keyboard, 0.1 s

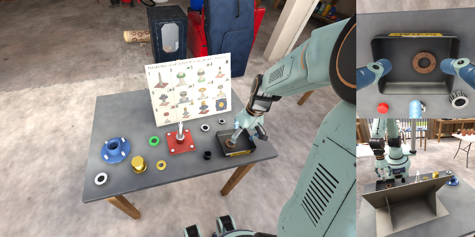R 264 553 370, 0 100 1, -94 0 34, 71, tips 0 -43 147, 38 22 147, -38 22 147. Base. Camera 650, 0 77 64, 100 0 0

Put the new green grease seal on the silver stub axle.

> a1 r20 e2 x1
